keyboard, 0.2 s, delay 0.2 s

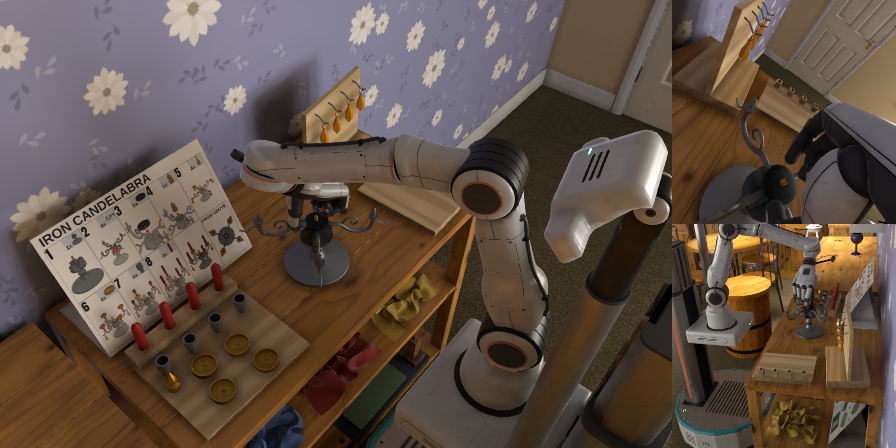R -35 999 982, 1 100 3, 71 -3 71, 34, tips 22 28 162, 22 105 164, 9 62 105, -14 56 91, -30 56 84. Base. Camera 1154, 1 72 69, 100 -1 0

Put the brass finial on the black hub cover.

> a2 r6 s3
